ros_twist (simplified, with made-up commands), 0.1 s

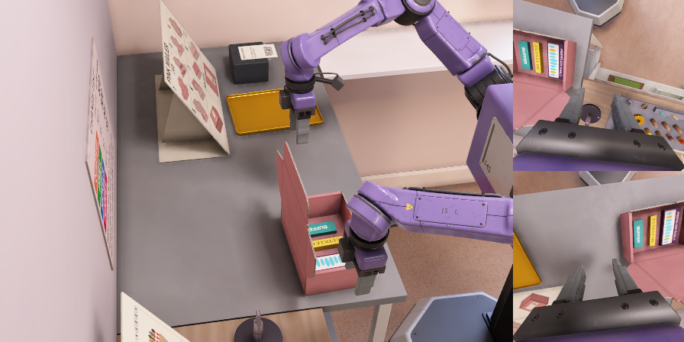R 551 -207 188, -1 9 -100, -8 99 9, 50. L 516 237 189, 1 -9 -100, -8 99 -9, 50. Camera 805 991 1186, -9 -73 -68, -99 13 0

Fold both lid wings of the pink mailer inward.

right_twist: {linear: {x: 0.147, y: 0.032, z: -0.001}, angular: {x: 0.00, y: 0.00, z: 0.00}}
right_gripper: {position: 0.050}
left_twist: {linear: {x: 0.148, y: -0.023, z: -0.003}, angular: {x: 0.00, y: 0.00, z: 0.00}}
left_gripper: {position: 0.050}
